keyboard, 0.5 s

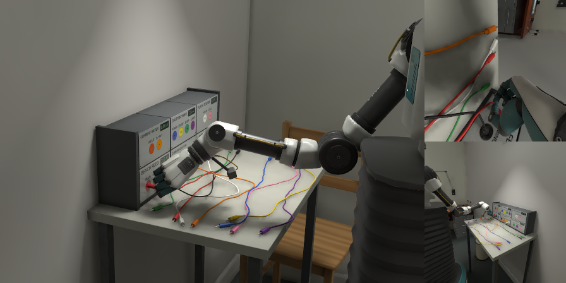R -135 574 1372, -68 60 42, -38 21 -90, 0, tips 18 38 105, 20 51 106, 6 44 65, -10 40 58, -21 40 52. Base. Camera 621, 1 30 95, 100 -2 0

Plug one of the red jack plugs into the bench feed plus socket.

> d7 r4 s5 z7 thumb -1 -14 5 index -3 16 5 middle 0 -1 7 ring 0 0 6 little 1 -2 5 B 1 0 0.0
